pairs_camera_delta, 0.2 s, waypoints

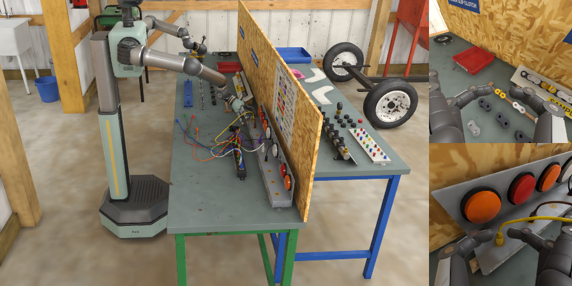R 232 -158 2287, 78 61 -14, -46 42 -78, 20, tips 0 -20 129, 23 103 129, 0 18 131, -23 102 129. L -20 -660 2849, 70 15 70, 61 38 -69, 25, tips 0 23 129, 23 -102 129, 0 -20 131, -23 -103 129. Base. Camera 1057, 0 -87 -49

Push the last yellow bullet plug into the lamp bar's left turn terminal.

R: position x=+0 y=+0 z=+0 rotation rx=-0.1 ry=+0.0 rz=+0.0 grip=-7 thumb thumb_x=+0 thumb_y=+3 thumb_z=+0 index index_x=+0 index_y=+0 index_z=+0 middle middle_x=+0 middle_y=-5 middle_z=+0 ring ring_x=+0 ring_y=+0 ring_z=-1 | L: position x=+0 y=+0 z=+0 grip=+1 thumb thumb_x=+0 thumb_y=+0 thumb_z=+0 index index_x=+0 index_y=+0 index_z=+0 middle middle_x=+0 middle_y=+0 middle_z=+0 ring ring_x=+0 ring_y=+0 ring_z=+0 | base forward=+0 left=+0 turn_left=+0.0
